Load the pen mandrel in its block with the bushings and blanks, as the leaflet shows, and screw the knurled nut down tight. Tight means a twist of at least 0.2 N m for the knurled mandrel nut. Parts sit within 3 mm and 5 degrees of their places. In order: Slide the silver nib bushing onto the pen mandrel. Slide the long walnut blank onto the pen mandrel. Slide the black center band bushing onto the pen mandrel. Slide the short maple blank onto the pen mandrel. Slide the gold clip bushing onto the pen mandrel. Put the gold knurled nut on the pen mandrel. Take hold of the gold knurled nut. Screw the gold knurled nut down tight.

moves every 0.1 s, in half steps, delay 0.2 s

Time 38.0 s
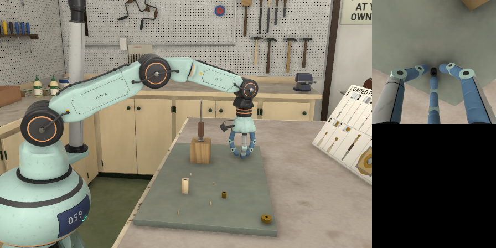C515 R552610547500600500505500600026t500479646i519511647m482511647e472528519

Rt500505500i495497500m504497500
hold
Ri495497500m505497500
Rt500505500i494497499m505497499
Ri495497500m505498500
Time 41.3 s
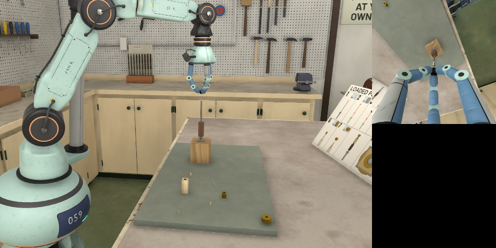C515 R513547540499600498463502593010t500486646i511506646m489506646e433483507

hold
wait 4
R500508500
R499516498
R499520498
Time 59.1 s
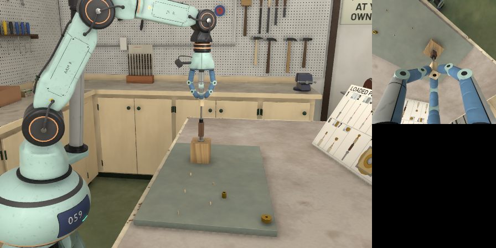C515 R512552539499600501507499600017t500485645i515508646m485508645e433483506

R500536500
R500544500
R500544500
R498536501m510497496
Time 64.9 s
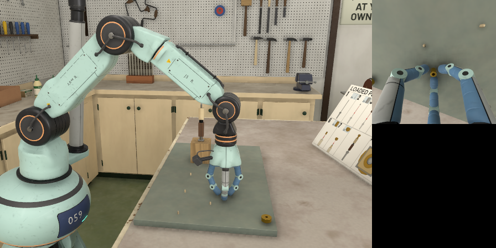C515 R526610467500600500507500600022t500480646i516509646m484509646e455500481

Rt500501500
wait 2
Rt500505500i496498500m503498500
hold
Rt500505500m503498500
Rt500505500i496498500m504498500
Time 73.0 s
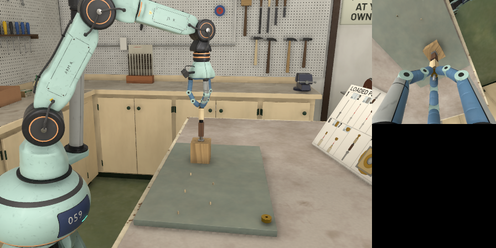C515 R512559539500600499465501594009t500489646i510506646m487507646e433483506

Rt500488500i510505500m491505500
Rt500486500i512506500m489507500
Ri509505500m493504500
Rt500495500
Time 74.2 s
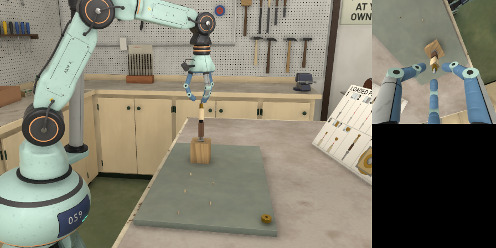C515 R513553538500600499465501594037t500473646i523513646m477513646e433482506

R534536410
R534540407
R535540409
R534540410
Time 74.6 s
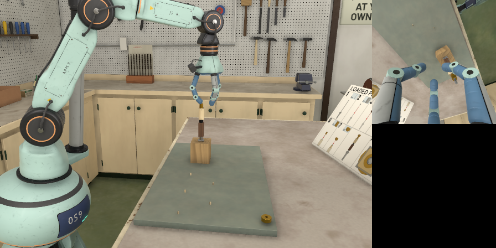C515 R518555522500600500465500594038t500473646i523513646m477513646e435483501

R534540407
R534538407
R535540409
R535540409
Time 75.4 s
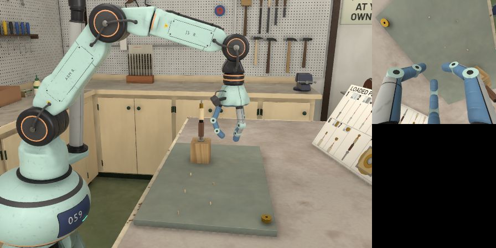C515 R534573479500600500465500594038t500473646i523513646m477513646e451495486

R535540409
R534540407
R535540409
R533538413
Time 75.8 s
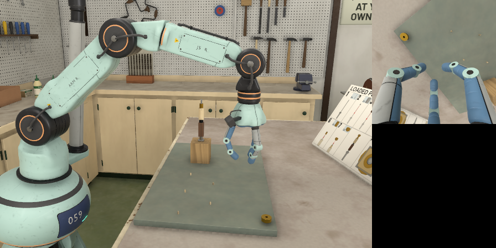C515 R541581461499600500465500594038t500473646i523513646m477513646e458503479

R529540424
R523544439
R515544460
R507542479
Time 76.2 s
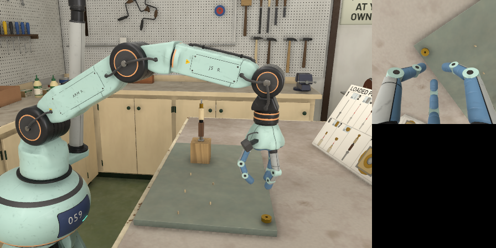C515 R548591440499600500465500594038t500473646i523513646m477513646e468522467

R503530495
R503516500
hold
hold
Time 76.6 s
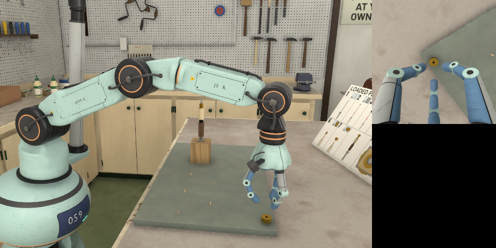C515 R550598436500600500465500594038t500473646i523513646m477513646e469526466

hold
hold
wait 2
R498516497
R496530495503500500500
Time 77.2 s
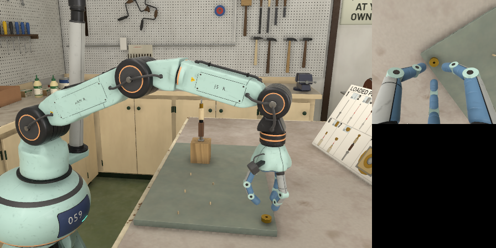C515 R550599436500600499465501594038t500473646i523513646m477513646e469526466

R498536497
R498536497
R499530498
R500522500
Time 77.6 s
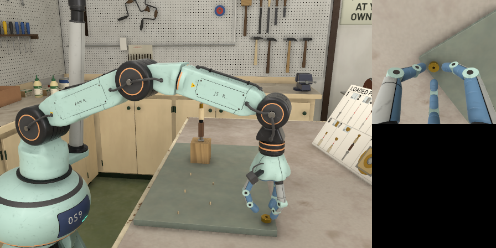C515 R549605435500600501465499594038t500473646i523513646m477513646e469528465

R500514500
R500506500
hold
hold
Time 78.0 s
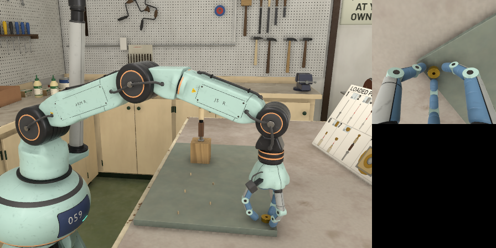C515 R549610435500600501465499594038t500473646i523513646m477513646e470529465

hold
Rt500504500i497498500m503498500
hold
Rt500504500i497498500
Rt500504500i496498500m503498500
Rt500504500m503498500
Rt500504500i496498500m503498500
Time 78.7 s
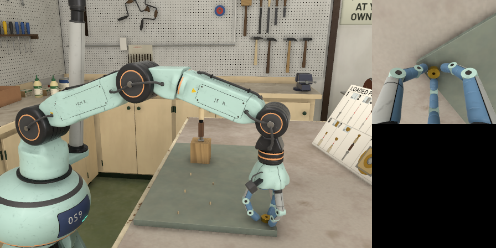C515 R549610435500600501465499594031t500477646i521512646m479512646e470529465

Rt500504500i496498500m504498500
Rt500505500
Rt500499500i501500500m501500500
Rt500503498i496498498m503498498
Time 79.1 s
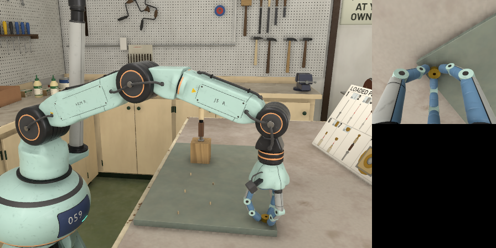C515 R549610435500600501465499594022t500482647i517510647m483510647e470529465

Rt500506497i492495496m508496496
hold
Rm507496497
hold
hold
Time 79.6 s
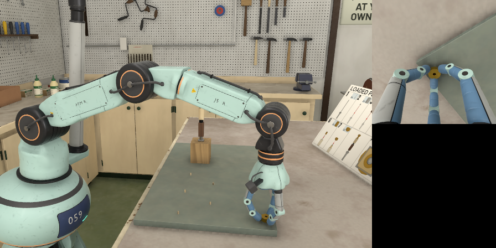C515 R549610435500600501465499594021t500483646i516509646m484510646e470529465

R500484500i493497497
R498466501500498500500
R496452508499492498500
R493444521500486500500
R483444546500478500500
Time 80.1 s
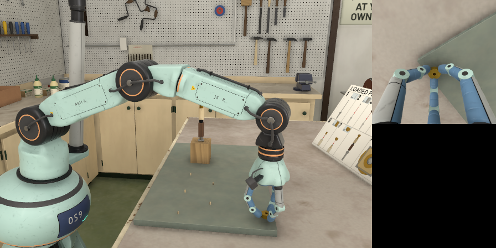C515 R549606435500600501465499594020t500483646i516509646m484509646e469528465

R476450570500472500500
R470450582500470500500
R468450586501470502500t500506497i491495496m508495496
R469452583501470502500t500507497i490495495m509494495
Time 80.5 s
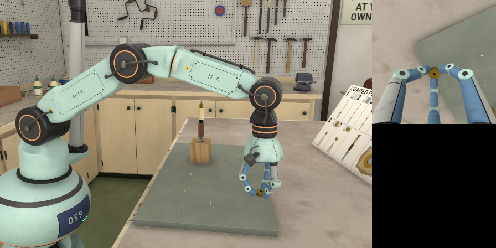C515 R546595445501600500450500587020t500483646i516509646m483509646e464515471

R470452585500470500500i490494495m510494495
R468452586500470500500t500507497
R468452586501470502500i490495495
R469452583501470502500
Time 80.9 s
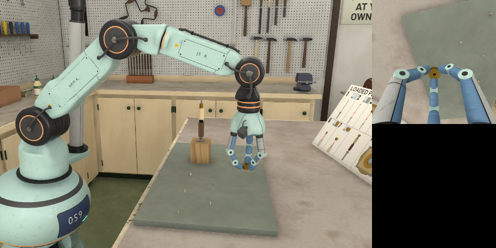C515 R538582466501600500429501571020t500483646i515509646m483509646e454498483

R469452583501468502500
R468452586501468502500
R470452585501470502500
R470452585501470502500t500506497i492496496m508495496
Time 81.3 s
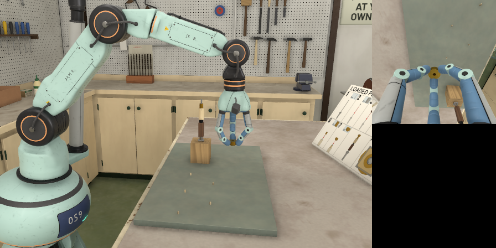C515 R531572485501600500415501552020t500483646i515509646m483509646e445490490

R470454585500470500500t500507497i491495496m509495496
R468452586500468500500m510494496
R468450586501470502500t500506497m509495496
R470452585501470502500t500507497i490495495m510494495
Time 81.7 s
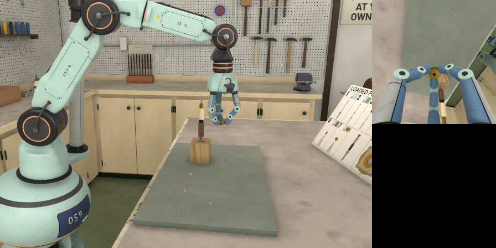C515 R526563502501600500406501533020t500483646i515509646m483509646e440486495

R470454585501470502500
R470454582501470502500
R471456579501468502500t500506498i492496497m509496496
R475462568500470500500t500507497i491495496m510495495
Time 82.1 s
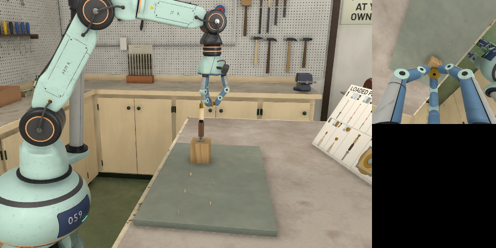C515 R519552521500600500401500511020t500483646i515509646m483509646e435483500

R479470557500472500500t500506497i492496496m509496496
R485488540503482500500t500505498i493497497m507496497
R491508525
R496510511
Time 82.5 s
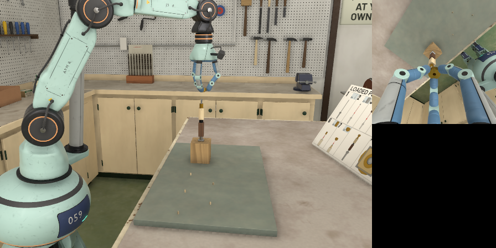C515 R513543537500600500401500485020t500483646i516509646m484509646e432482505

R500506503
hold
hold
hold
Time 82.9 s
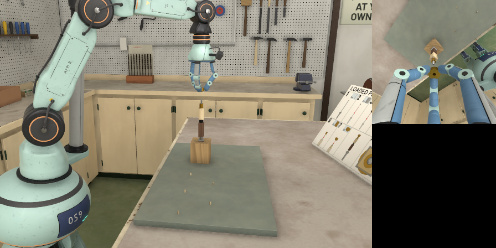C515 R512545539500600501401500485020t500483646i516509646m483509646e432482506

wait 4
R500508500
R503516500498498501500
R503518500
R503520500498500501500
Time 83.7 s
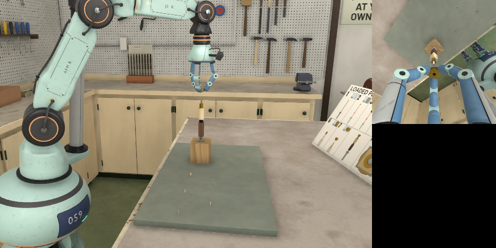C515 R512546539500600501401500485020t500483646i516509646m483509646e432482506

R501520502
R501518502
R500514500
R499510498
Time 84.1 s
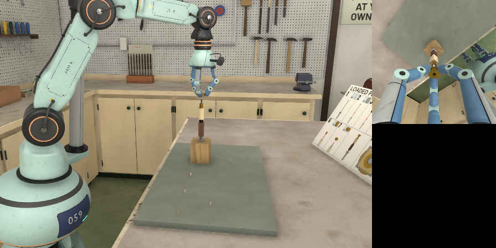C515 R513550540499600500401499484020t500483646i516509646m483509646e434483506

hold
R500502500
hold
hold
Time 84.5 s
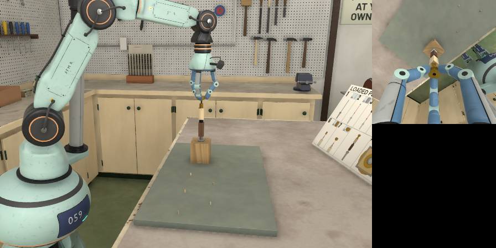C515 R513552539499600500401499484020t500483646i516509646m483509646e433483506

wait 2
R500504500
R500508500
R500508500
R500508500
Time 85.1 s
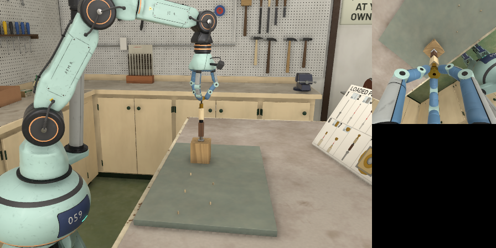C515 R513553539499600500401499484020t500483646i516509646m483509646e434483506

hold
hold
hold
R500500500500544500500
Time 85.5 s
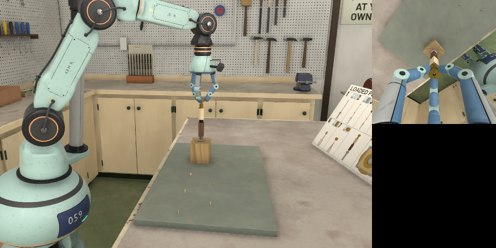C515 R513554539499600500401499484020t500483646i516509646m483509646e434483506

R499500498499588498500
R499500498499602498500
R500500500500602500500t500506497i492496496m509494495
R500500500500602500500t500507497i490496496m510494495
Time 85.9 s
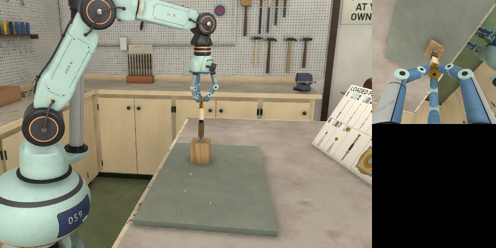C515 R513554539500600499407500535020t500483646i516509646m484509646e433483506

R499500498500602500500i490495495m510493495
R497500500500602500500
R498500501500602500500i490496495
R500500500500602500500
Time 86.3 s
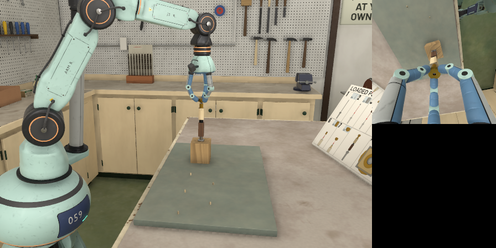C515 R512554539500600500450500587020t500483646i516509646m484509646e433483506

R500500500500602500500
R500500500500604500500
R498500501500602500500
R498500501500602500500
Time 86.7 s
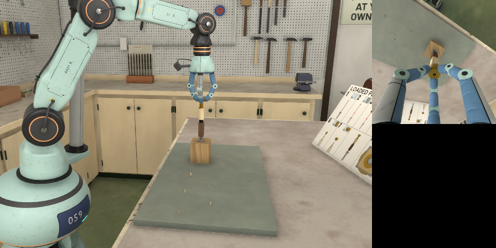C515 R512554539500600500526500597020t500483646i516508646m484509646e433483506

R500500500500602500500
R500500500500602500500
R500500500500602500500
R501500502500602500500
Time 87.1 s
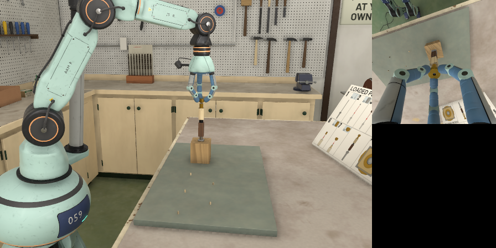C515 R512554539500600500587500550020t500483646i516508646m484509646e433483506

R501500502500602500500
R500500500500602500500
R500500500500602500500
R501500502499602498500
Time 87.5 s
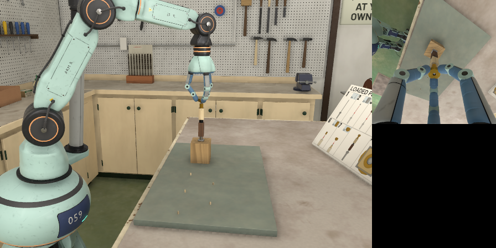C515 R512555540499600500597501474020t500483646i516508646m484509646e433483506

R501500502499604498500
R500500500500602500500i490497496
R502500499500602500500
R502500499500600500500
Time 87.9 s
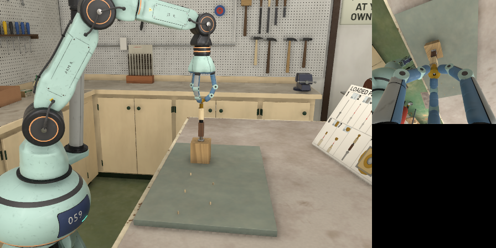C515 R512555540499600500541500409020t500483646i516509646m484509646e433483506

R500500500499604498500
R500500500499602498500
R502500499500604500500
R502500499500602500500
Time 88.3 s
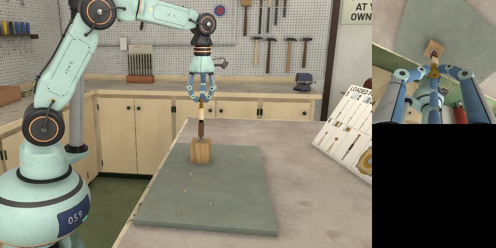C515 R513555540500600499465499406020t500483646i516509646m484509646e433483506

R502500499499596498500
R500500500499560498500
R500500500500520500500
Rt500506498i491498497m509494496
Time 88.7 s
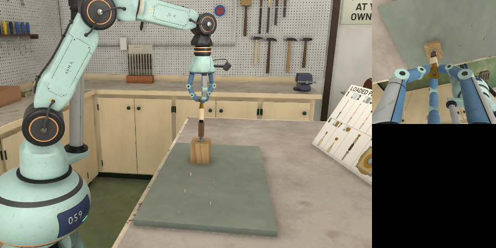C515 R513555540500600499416499446020t500483646i516509646m484509646e434483506

Rt500504498i493499497m507495496
Rt500503499i495499498m505496497
R500500500500490500500t500501499i498499499m502499499
R500500500500476500500t500499500i501500500m499500500
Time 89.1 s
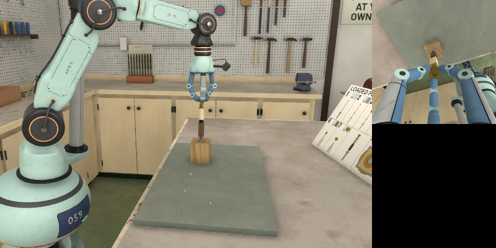C515 R513555540500600499415499447020t500483646i516509646m483509646e434483506

R500500500500444500500t500497500i503501500m498502500
R499502498500412500500t500497500i503501500m498502500
R499502498501400502500
R500500500501398502500
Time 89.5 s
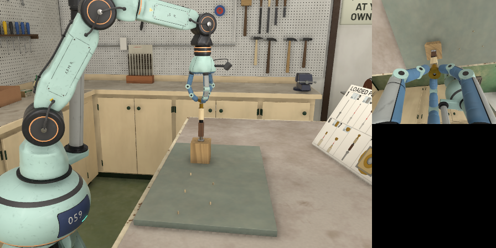C515 R513555540500600499436499423025t500480646i517510646m481510646e434483506

R500500500500398500500t500498500i501501500
R500500500500398500500i501501500
R500500500500398500500
R500500500501398502500t500499500
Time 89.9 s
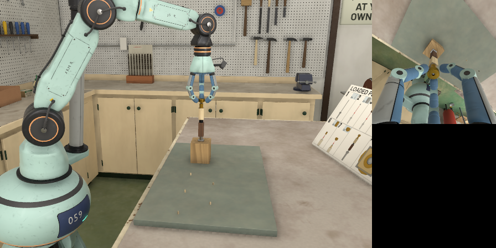C515 R513555539500600499519499402029t500478646i519511646m480511646e434483506

R500500500501398502500i501500500
R500502500500398500500
R500500500500398500500
R500500500500396500500
